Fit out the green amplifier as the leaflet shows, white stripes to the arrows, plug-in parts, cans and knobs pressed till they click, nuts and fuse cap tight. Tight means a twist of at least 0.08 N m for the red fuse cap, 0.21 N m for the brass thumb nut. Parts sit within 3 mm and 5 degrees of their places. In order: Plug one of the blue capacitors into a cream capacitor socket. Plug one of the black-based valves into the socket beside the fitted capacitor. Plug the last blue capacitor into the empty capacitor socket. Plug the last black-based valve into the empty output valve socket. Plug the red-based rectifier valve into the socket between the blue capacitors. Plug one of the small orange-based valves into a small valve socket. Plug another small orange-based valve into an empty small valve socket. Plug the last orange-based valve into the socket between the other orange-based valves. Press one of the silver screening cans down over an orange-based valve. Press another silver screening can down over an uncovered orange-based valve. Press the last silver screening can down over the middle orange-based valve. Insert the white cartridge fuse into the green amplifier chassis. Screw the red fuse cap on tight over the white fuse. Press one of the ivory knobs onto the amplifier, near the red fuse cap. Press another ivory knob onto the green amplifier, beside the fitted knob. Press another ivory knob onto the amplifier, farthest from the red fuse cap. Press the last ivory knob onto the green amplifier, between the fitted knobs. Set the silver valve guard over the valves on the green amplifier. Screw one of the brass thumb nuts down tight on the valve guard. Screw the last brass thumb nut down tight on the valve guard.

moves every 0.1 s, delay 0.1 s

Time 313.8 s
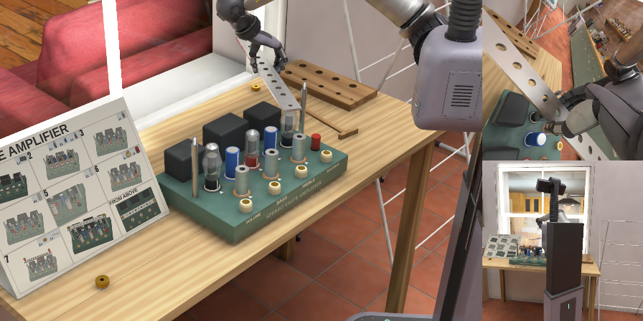C532 R520700673500600500596500529039t513514605i518565606m503565605r490565602e566638685

B500502499
B501506494
B502513487
B504521480
B506528474
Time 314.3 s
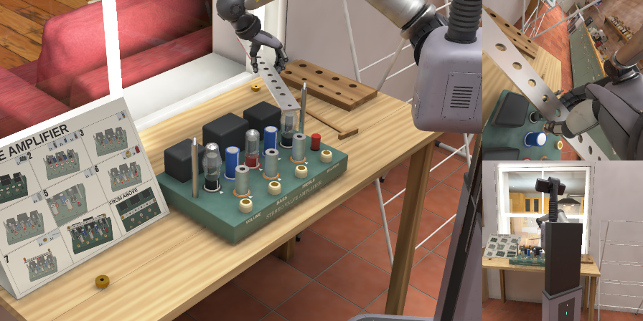C532 R521700673500600500596500526039t513514605i517565605m504565605r490565602e566638684

B508535467
B509541461
B510547455
B511552450
B513557445
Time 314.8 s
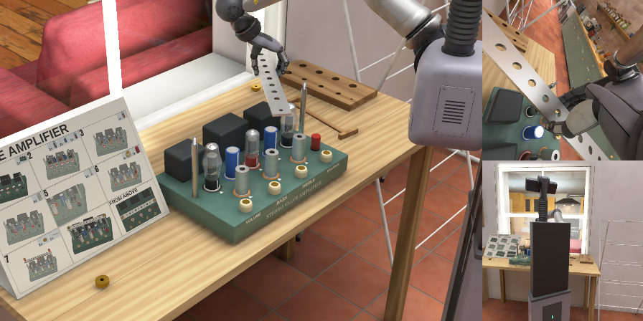C532 R522700667500600500599500511039t513514605i517565605m504565605r490565602e568638671

B514561441
B516565437
B516568434
B517571432
B517572431
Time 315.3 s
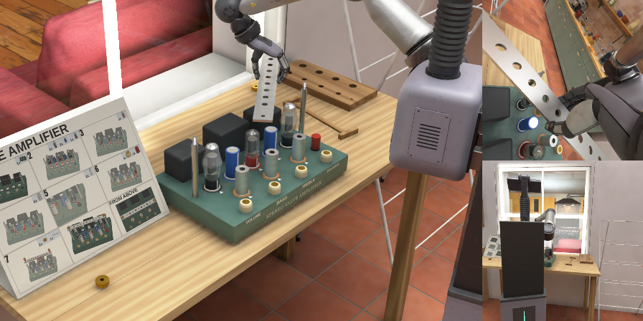C532 R522700660500600500600500491039t513514605i517565605m504565605r490565602e569638657

B518573429
B518573429
B518573429
B518572431
B517570433
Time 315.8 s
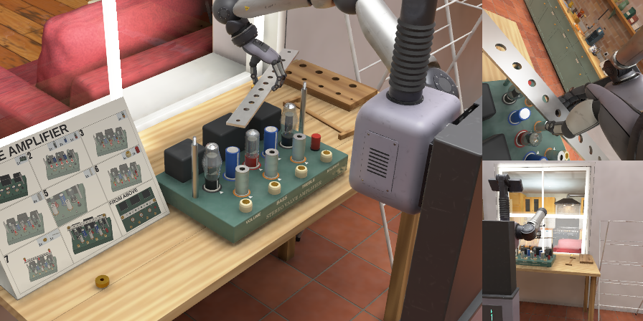C532 R519700651500600500593500463039t513514605i517565605m504565605r490565602e563638633

B516567435
B515564438
B514560442
B513555447
B511550451
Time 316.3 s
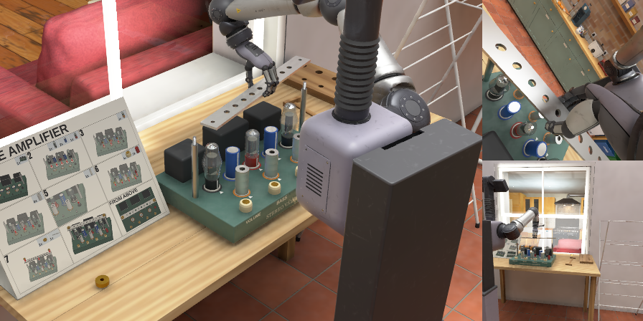C532 R516700645500600500583500444039t513514605i517565605m504565605r490565602e554638618

B510545457
B508539462
B507533469
B505526475
B504519482
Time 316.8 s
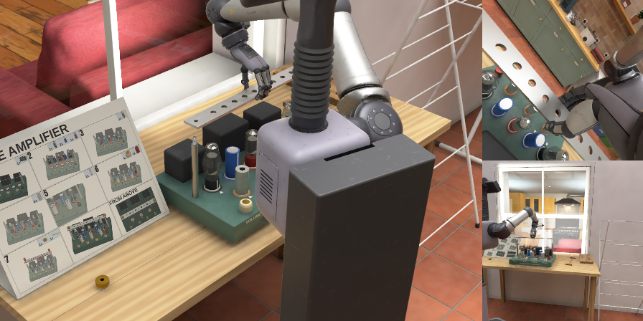C532 R513700642500600500575500434039t513514605i517565605m504565605r490565602e549638611

B502511489
hold
hold
hold
R500501499
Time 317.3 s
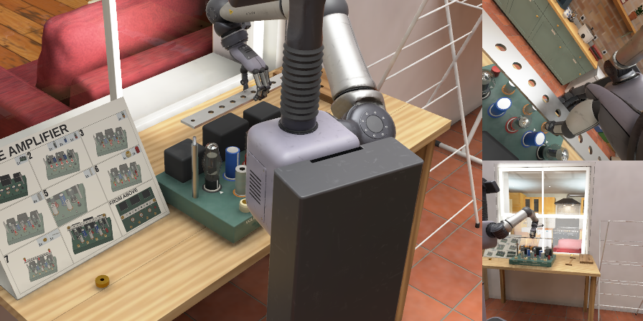C532 R513700641500600500574500432039t513514605i517565605m504565605r490565602e547638609

R499505499
R500512502500501500500
R502518505500502500500
R502518505
R501514503
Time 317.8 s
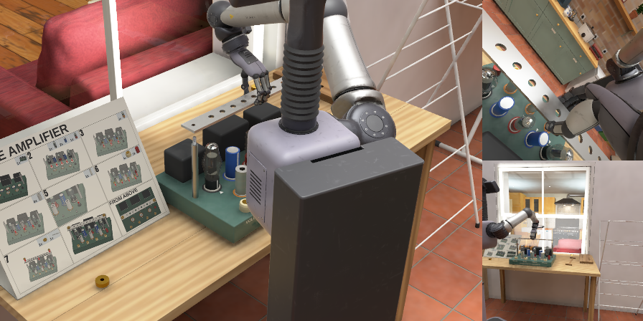C532 R513704642500600500573500431039t513514605i517565605m504565605r490565602e547639610

R500507500
R500502499
hold
hold
hold
R499499498
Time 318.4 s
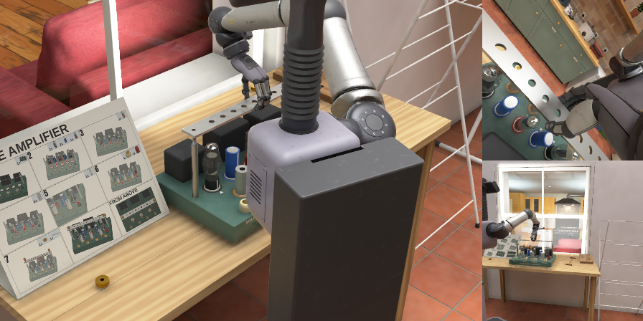C532 R513708643500600500572500431039t513514605i517565605m504565605r490565602e546642611

R499500498500499500500
R499502498500498500500
R499503498
R499504498501498500500
R499504498
R500503498
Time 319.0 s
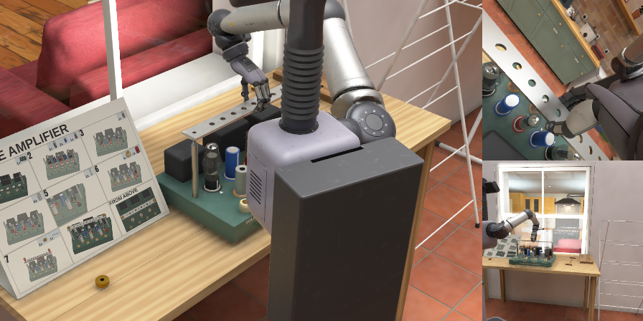C532 R513709643500600500574500433039t513514605i517565605m504565605r490565602e546642611

R500503498
R500502498
R500503499
R500502499
R500502499
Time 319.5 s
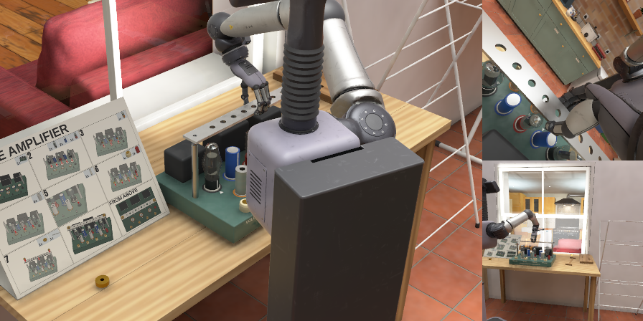C532 R513711643500600500574500433039t513514605i517565605m504565605r490565602e546643611

R500501498
hold
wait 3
R499498499
R499500499
R499503499
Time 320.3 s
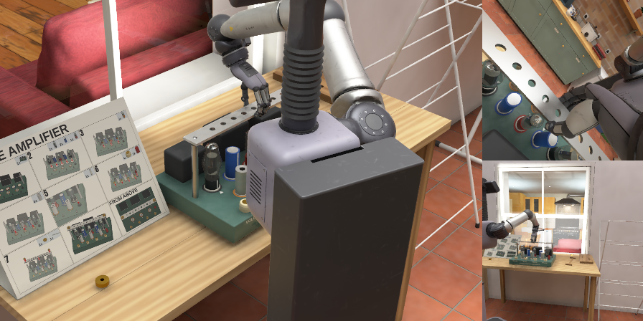C532 R513712643500600500574500433039t513514605i517565605m504565605r490565602e546643612

R500506498t500526492i500485497m499492498r501496500
R500508498
R500508498
R500507499
R500506499
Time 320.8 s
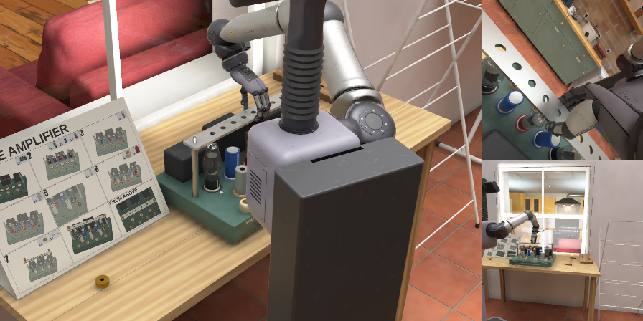C532 R513715643500600501574500433039t512514604i517564605m503565605r490565602e545644612

hold
R499503499
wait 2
R499501499t500520495i500489498m500495499r500497499
R499498499t500507499i500496500m500498500r500499500
R499496499t500499500i500501500m500501500r500501500
R499492499t500498500i500502500m500502500r500502500
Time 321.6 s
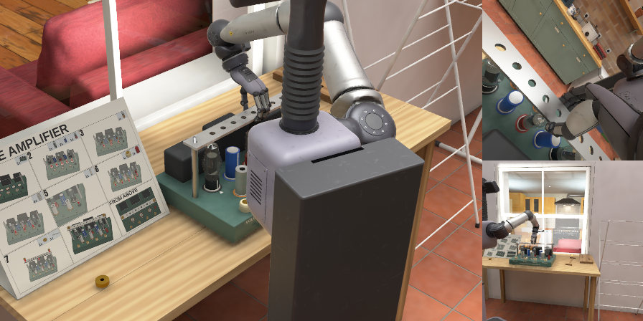C532 R513715643500600500574500433041t513512604i517565605m503565605r490565602e545644612

R500484499t500497500i500503500m500503500r500504500
R500476498t500497500i500504500m500504500r500505500
R500477498t500496500i500504500m500504500
R500482498m501502500
R499490499t500499500i500501500
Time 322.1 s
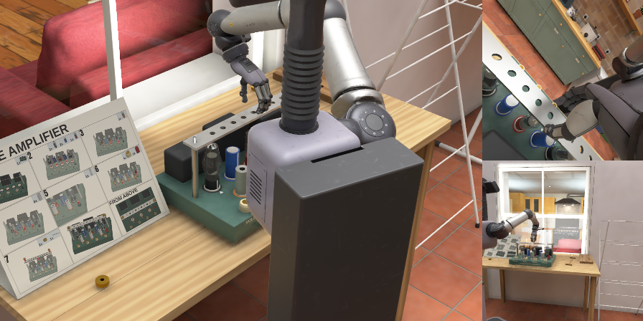C532 R513709643500600501574501433050t512508604i518570605m503570605r490570602e546642611

Rr499501500
hold
hold
R500499498
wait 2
Rt500500501i500501500
Rt500496501i499506501m500491498r500494499
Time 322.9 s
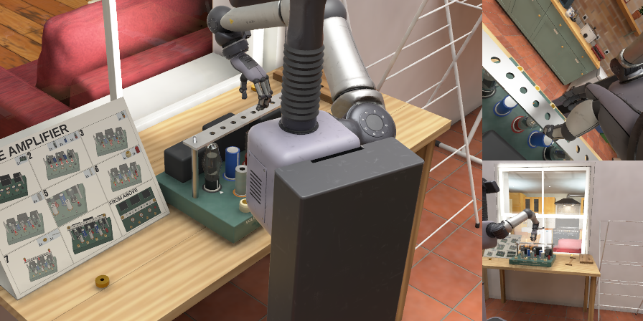C532 R513707643500600501574500433051t512507604i518571605m503570605r489571602e546641611

Rt500490501i497512500m500476484r501477490
Rt500485499i496515498m501470469r502464471
Rt500487498i496512498m502479465r502471459
Rm501490477
hold
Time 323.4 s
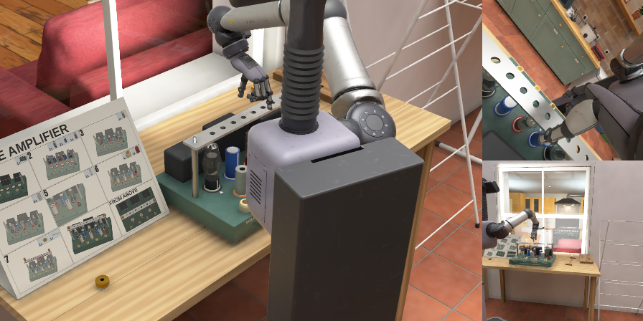C532 R513707643500600501574500433057t512493604i514587604m505539575r491535574e546641611

Rm500499495r500499494
Rm500500496r500501496
hold
hold
hold
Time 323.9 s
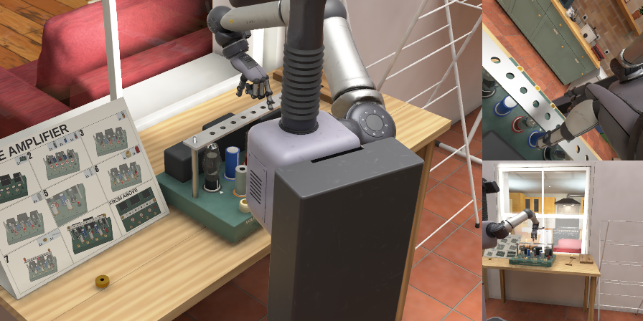C532 R513707643500600501574500433061t512490603i513589604m505537562r491534556e546641611

B501498501
B505491505
B510482510
R501500502499500500500 B515472516
B519463521
B523455526
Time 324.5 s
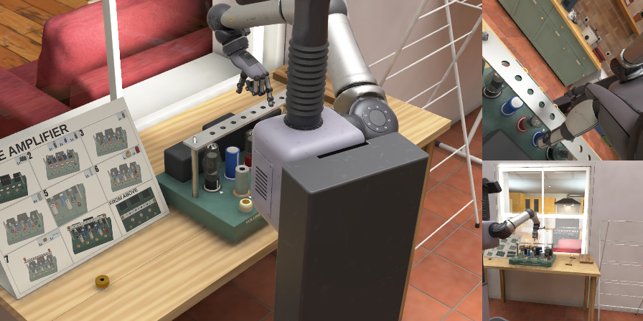C532 R514707650500600500576500436061t512490603i513589604m505537562r491534556e549641621

B527449530
B530444533
B532441535
B533438536
B533437536
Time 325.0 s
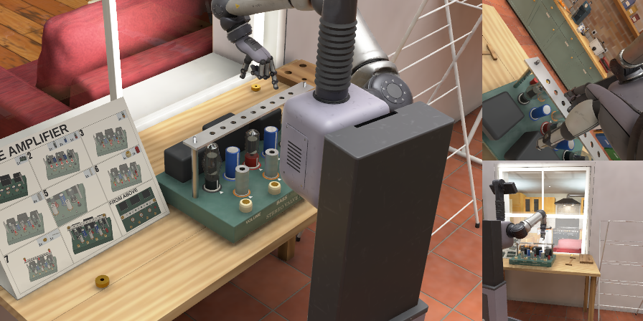C532 R517707674500600500583500445061t512490603i513589604m505537562r491534556e555641650

B533438536
B532441535
B530445532
B527449529
B523456526
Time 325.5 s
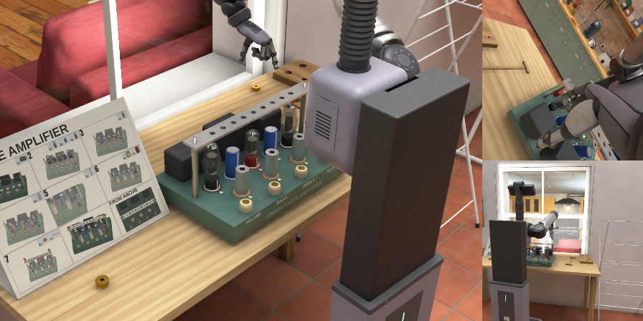C532 R517707700500600500590500455061t512490603i513589604m505537562r491534556e557641680

B519463522
B515472516
B510481511
B505491506
hold
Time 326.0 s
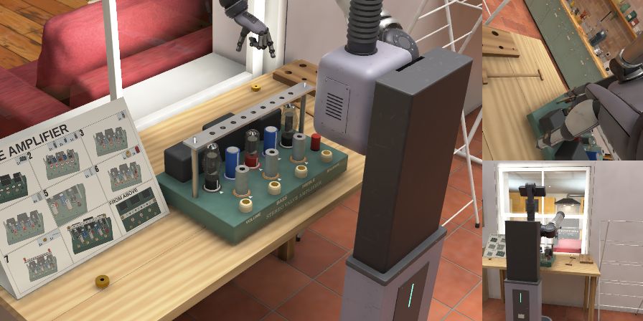C532 R515707713500600500592500461061t512490603i513589604m505537562r491534556e557641693

hold
hold
hold
hold
R500499499
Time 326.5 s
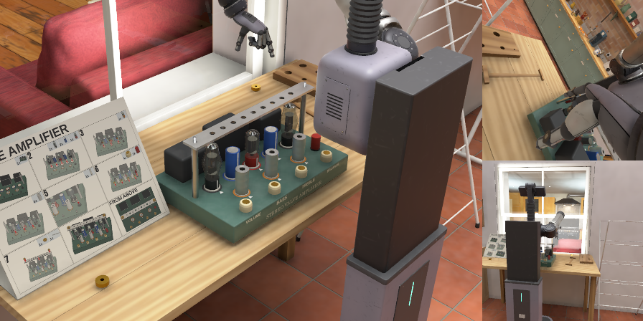C532 R515707713500600500592500461061t512490603i513589604m505537562r491534556e557641693

hold
hold
hold
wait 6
R500499500500498500500t500503501i500496501
R500499503500495500500t500515502i500485502
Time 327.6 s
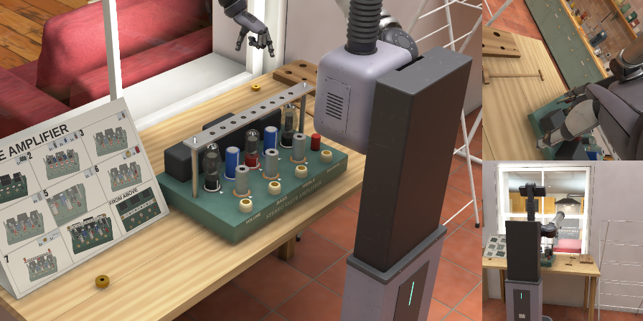C532 R515707713500600500592500461061t512490603i513589604m505537562r491534556e557641693

R501499511500487500500t500508502i500493502
R502499519500479500500t500514502i500488502m500500498r500500498
R504500529500469500500t500503500i500497500m501500500r500499500
R504500536500461500500t500505499i500495499m500500501r500500501
R505500540500456500500t500501500i500499500m500500501r500500501
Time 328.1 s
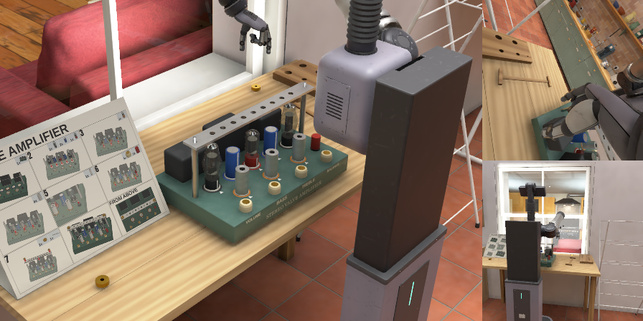C532 R515707720500600499599500486039t512504606i513574606m505537562r491533555e557642694

R505500542501454500500t501514499i501486499m500500498r500500498
R505506543501454500500t500501499i500498499m501500500r500500499
R505515543501454500500t500505499i500495499m500500499
R505530543501453500500t500495500i500505500m500500501r500500501
R505543543501453500500t500496500i500504500
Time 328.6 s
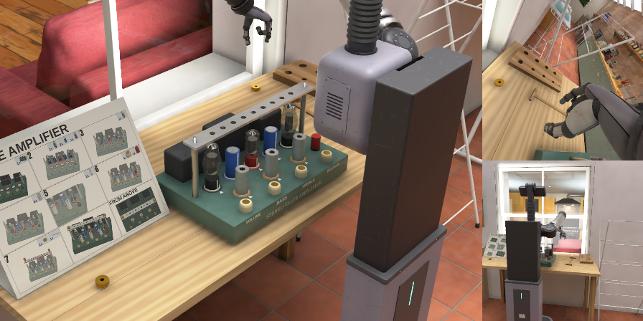C532 R517710738500600499588500548029t513511605i513567605m505537561r491534555e563642697

R505552543500453500500
R505556543500453501500
R505558543500453501500e518525519
R505558543500453501500e517528518
R505558542501453501500
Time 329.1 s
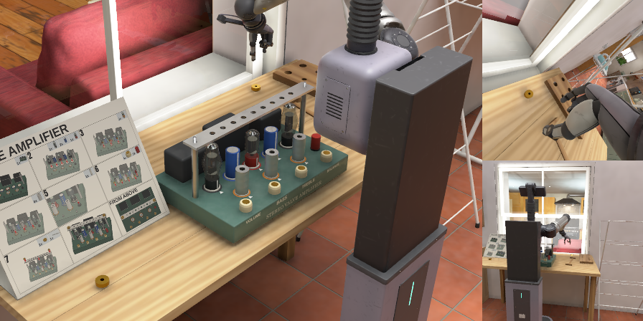C532 R519731756501600499540500592035t513507605i513572605m505537562r491534555e570651705

R505558541501454501500
R505555537501459501500
R505550532500465501500
R504537523501475501500
R503524514501485501500
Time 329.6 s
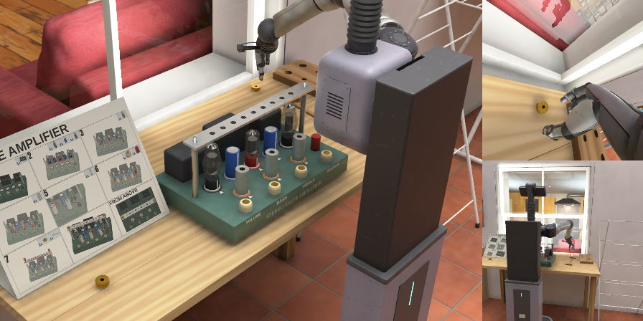C532 R521752770501600499487501599035t513507605i513572605m505537562r491534555e573664710

R502511506501493501500
R501504502
hold
hold
hold
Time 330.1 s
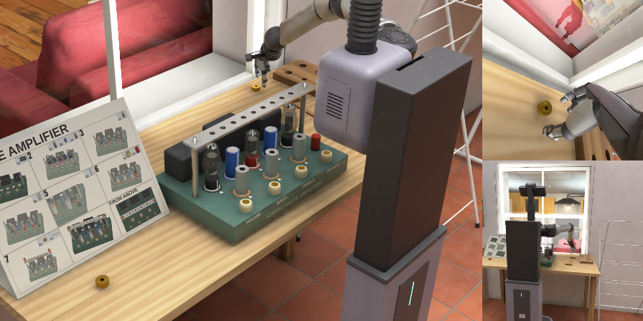C532 R522758774500600500473500596035t513507605i513572605m505537562r491534555e574670711

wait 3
R496501498500499500500t500505500i500495500
R492503498
R490507498t500505500i500495500
R490511499t500504500i500495500
R493513499t500504500i500495500
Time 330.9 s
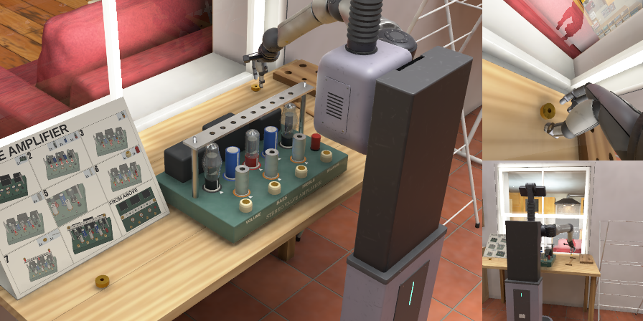C532 R520760774500600500473500596028t513511605i513566605m505537562r491534555e572672710

R496513499t500504500i500495500
R499510499t500504500i500495500
R499507499t500504500i500495500
Rt500504500i500495500
Rt500505500i500495500
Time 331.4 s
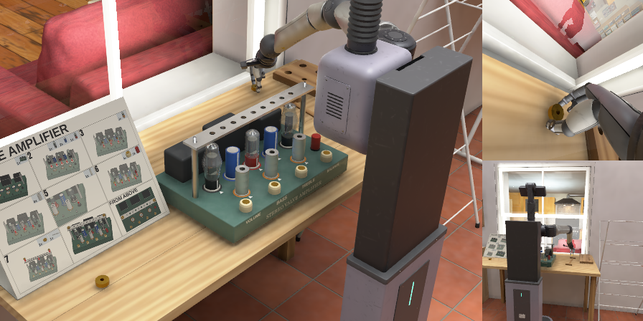C532 R518765774500600500473500596018t513517605i513559605m505537562r491534555e569676710

Rt500505500i500495500
Rt500502499i500498499
Rt500506498i501494498m500500499r500500499
Rt501510497i502490497m500500497r500500497
Rt501511497i502489497
Rt501511498i501489497m500500497
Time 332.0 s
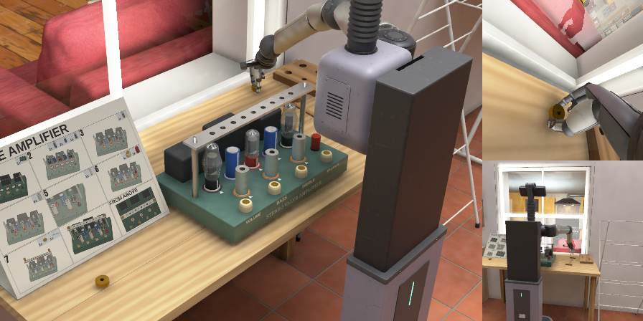C532 R518765774500600500473500596015t513520604i513556605m506537561r491534554e569677710

Rm500500497r500500498
Rr500500498
R501496499m500500497r500500498
R501493498
R501484499m500500498r500501498
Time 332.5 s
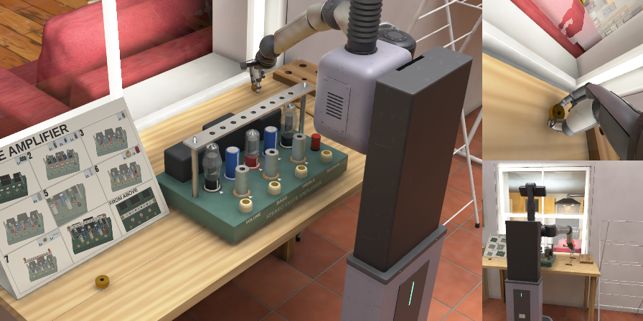C532 R518765774500600500473500596014t513520604i513556605m506537556r491534550e569676710

R500472498m500500498
R500458499
R500448498m500501498r500501498
R500442498
R500440498
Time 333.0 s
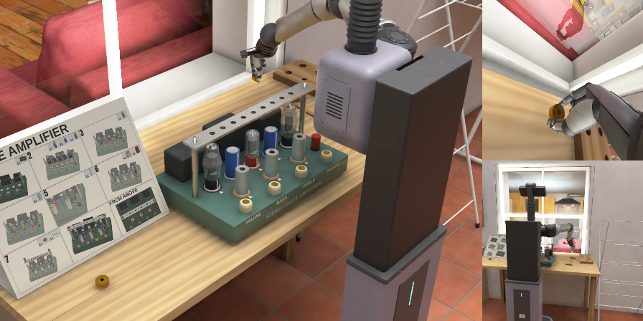C532 R518751774500600500473500596014t513520604i513556605m506537553r491535548e574665710

R500441498
R500445499
R500454498
R500468499
R500481498
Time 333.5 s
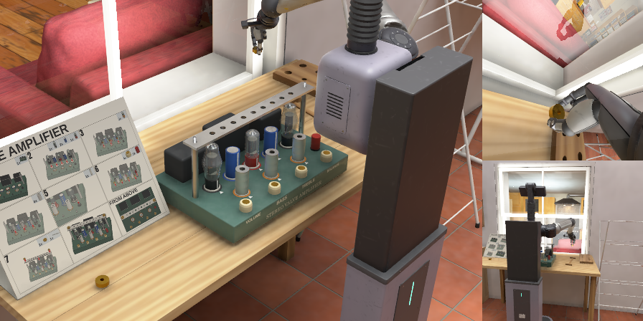C532 R518729774500600500473500596015t513520604i513556605m506538553r491535547e580655709

hold
hold
R500498499
hold
hold
hold
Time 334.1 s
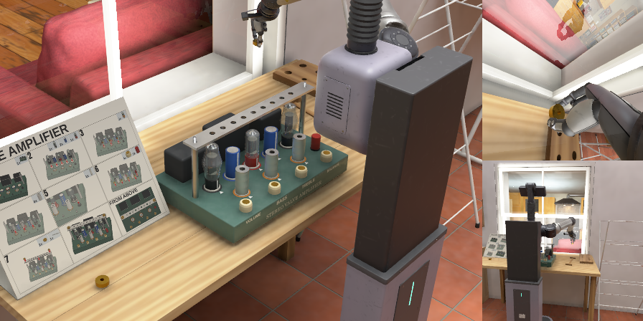C532 R518726774500600500473500596015t513520604i513556605m506538553r491535547e581655709

B498504502
B494512506
B490521510
B486529514
B482537518
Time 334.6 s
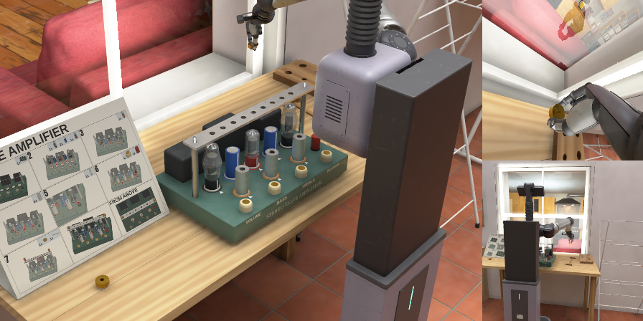C532 R513727767500600499471501596015t513520604i513556605m506538553r491535547e578654704

B478544522
B475550525
B472555528
B470559529
B468562531
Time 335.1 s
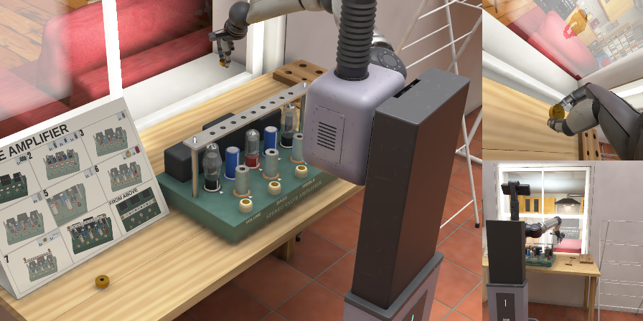C532 R489726730500600500462500592015t513520604i513556605m506538553r491535547e559654672

B467564532
B467565532
B468564532
B469562531
B470559530
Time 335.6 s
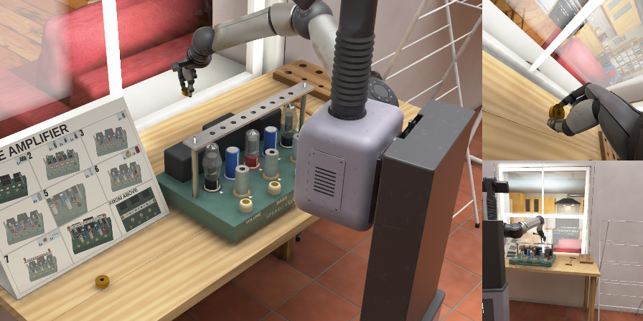C532 R465726682500600500451500587015t513520604i513556605m506538553r491535547e541655633

B472555527
B475549525
B478543522
B482537518
B486529514
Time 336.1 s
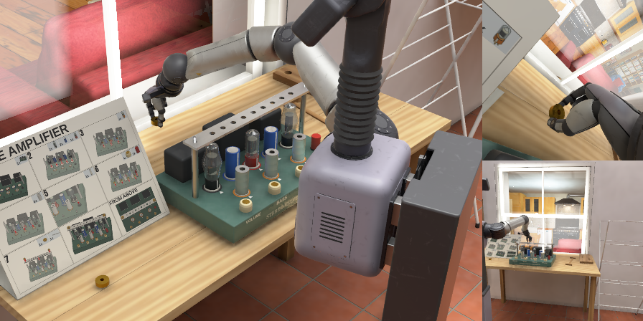C532 R451726645500600500444500583015t513520604i513556605m506538553r491535547e531655603

B490521510
B494512506
hold
hold
hold
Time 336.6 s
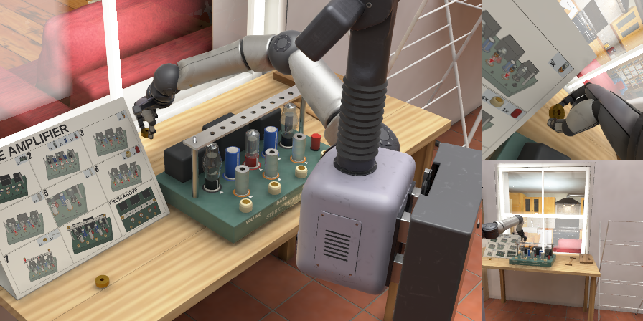C532 R449726637500600500442500582015t513520604i513556605m506538553r491535547e529655596

hold
hold
R504496499
R509494502
R524489509500501500500
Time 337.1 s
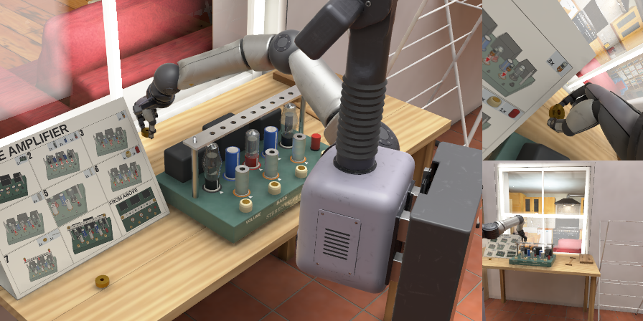C532 R449726638500600500442500582015t513520604i513556605m506538553r491535547e530654597

R539482516500502500500
R558476524500503500500
R571472528500504500500
R578471531500504500500
R581471532500504500500
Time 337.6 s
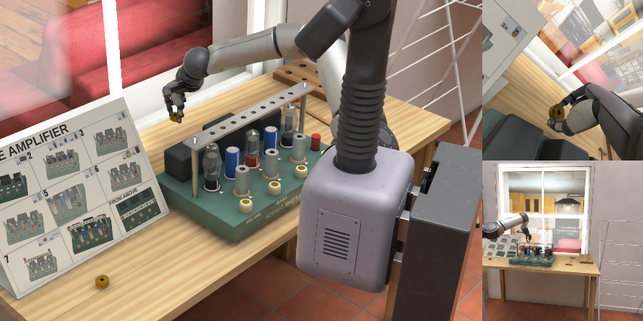C532 R472717647500600500446500584015t513520604i513556605m506538553r491535547e552650602

R581472532500504500500
R579474531500504499500e575547505
R575478529500503499500e564575503
R572483528500503499500e545588501
R573490529499504499500e532583493
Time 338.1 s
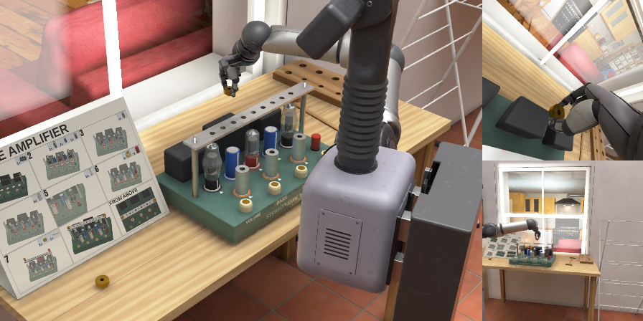C532 R503706660499600501449499586015t513520604i513556605m506538553r491535547e581671604

R579496532499505499500e524562489
R584499534499506498500e525537486
R584499533500505498500e523521487
R574499529500504498500e520509489
R561498524501504499500e515504492
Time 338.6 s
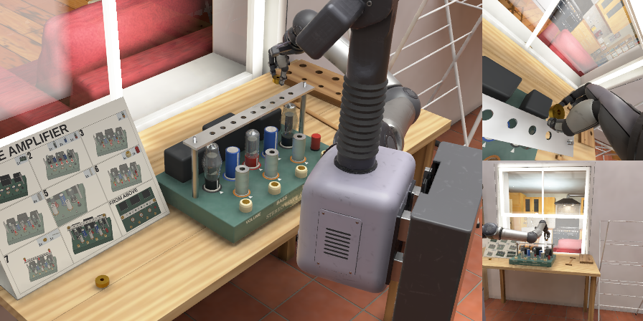C532 R534706673499600499455500589015t513520604i513556605m506538553r491535547e591689599

R545498518
R532498513
R521499508500501499500
R513499505
hold
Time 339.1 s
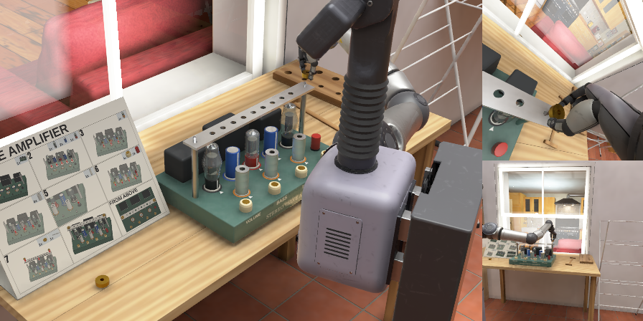C532 R548706679500600500457500590015t513520604i513556605m506538553r491535547e594689598

Rt500510498r500501500
R500499499
hold
hold
hold
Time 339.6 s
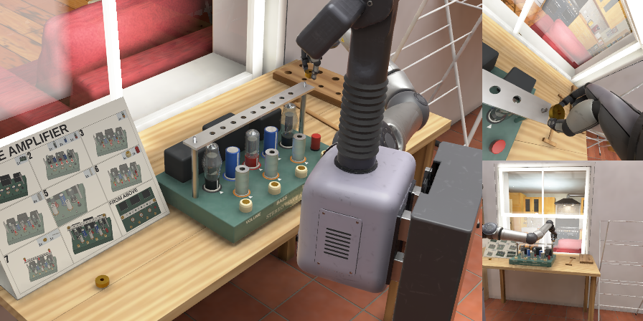C532 R549706679500600500457500590015t512520604i513556605m506538553r491536547e594689598

hold
hold
hold
R499499499
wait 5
R495499498
R492499496
R490499496
R491498496
hold
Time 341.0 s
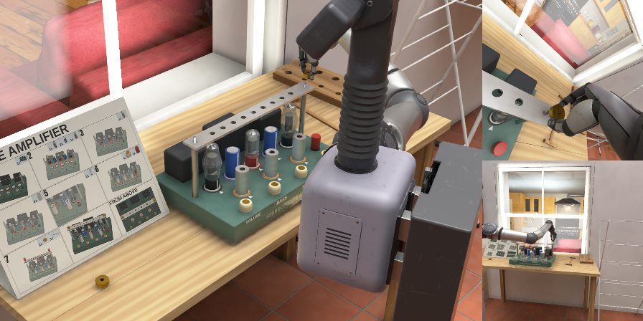C532 R547706678500600500457500590015t512520604i513556605m506538553r491536547e593689598

hold
hold
R499499499
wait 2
R500501499
R500503499
R500506499t502511498
